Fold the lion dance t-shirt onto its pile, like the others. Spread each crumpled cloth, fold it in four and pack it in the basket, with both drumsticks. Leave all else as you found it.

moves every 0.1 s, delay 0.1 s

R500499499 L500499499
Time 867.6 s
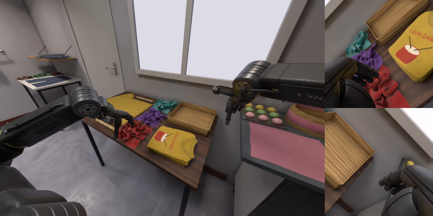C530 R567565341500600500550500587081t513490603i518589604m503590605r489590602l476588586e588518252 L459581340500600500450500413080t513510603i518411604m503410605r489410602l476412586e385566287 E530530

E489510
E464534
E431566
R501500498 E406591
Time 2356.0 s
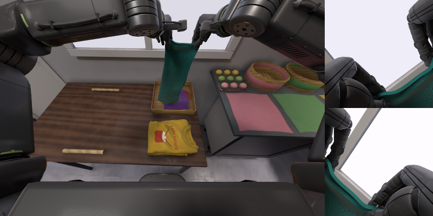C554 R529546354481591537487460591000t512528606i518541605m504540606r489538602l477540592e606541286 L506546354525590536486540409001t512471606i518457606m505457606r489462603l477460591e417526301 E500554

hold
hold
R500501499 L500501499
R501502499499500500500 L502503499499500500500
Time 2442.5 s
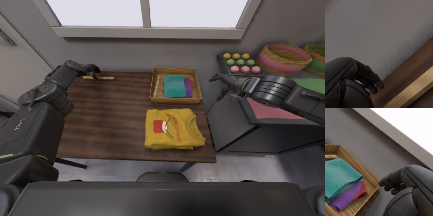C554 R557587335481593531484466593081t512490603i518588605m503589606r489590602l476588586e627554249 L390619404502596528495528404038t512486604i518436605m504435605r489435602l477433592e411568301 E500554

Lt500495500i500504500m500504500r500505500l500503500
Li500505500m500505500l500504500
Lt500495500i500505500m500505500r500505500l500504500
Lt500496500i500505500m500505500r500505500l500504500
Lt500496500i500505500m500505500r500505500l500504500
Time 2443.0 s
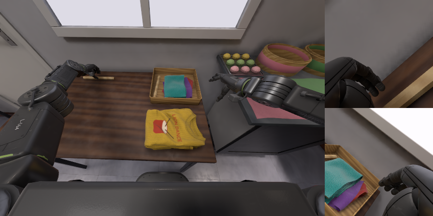C554 R557587335481593531484466593081t512490603i518588605m503589606r489590602l476588586e627554249 L390619404502596528495528404028t512481604i518441605m504440605r489440602l477437592e411568301 E500554

Lt500496500i500505500m500505500r500505500l500504500
Lt500496500i500505500m500505500r500505500l500505500
Lt500496500i500505500m500505500r500505500l500505500
Lt500496500i500505500m500505500r500505500l500505500
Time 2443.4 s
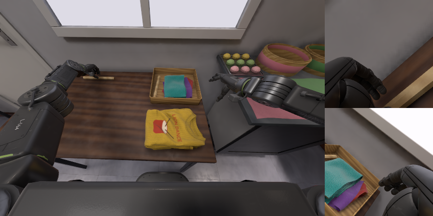C554 R557587335481593531484466593081t512490603i518588605m503589606r489590602l476588586e627554249 L390619404502596528495528404019t512477605i518446605m504446605r489446602l477442592e411568301 E500554

Lt500495500i500505500m500505500r500505500l500505500
Lt500495500i500505500m500505500r500505500l500505500
Lt500495500i500505500m500505500r500506500l500505500
Lt500495500i500506500m500505500r500506500l500505500
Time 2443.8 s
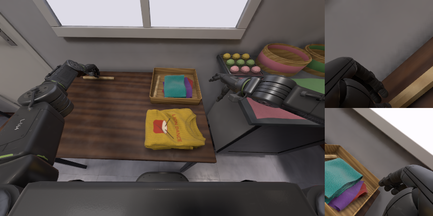C554 R557587335481593531484466593081t512490603i518588605m503589606r489590602l476588586e627554249 L390619404502596528495528404007t513472605i518452605m504452605r489452602l477448592e411568301 E500554

Lt500495500m500505500l500505500
Lt500495500l500505500
Lt500498499i500503499m500501499
Lt501490497i499506498m500503499
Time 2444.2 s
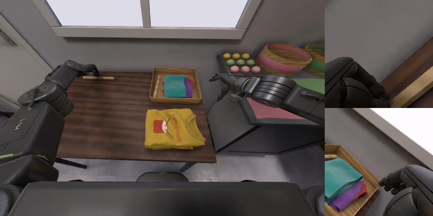C554 R557587335481593531484466593081t512490603i518588605m503589606r489590602l476588586e627554249 L390619404502596528495528404000t513466605i518457606m504458605r489458602l477455592e411568301 E500554

Lt502482493i499510496m500505498
Lt501487495i499508497m500503499
Lt501497499i500503499m500501500
Lt501499500
Lt501498499m500500499
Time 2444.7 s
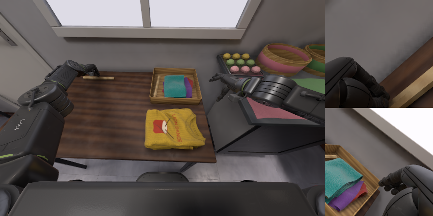C554 R557587335481593531484466593081t512490603i518588605m503589606r489590602l476588586e627554249 L390619404502596528495528404000t512465604i518458606m503459605r489458602l477456592e411568301 E500554

Li500502499m500500499
hold
Lt501496498i500502499m500501500
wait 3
Lt500498499i500497500m500497500r500497500l499498500
L500498498t500508501i501488502m500492501r500493500l498490501
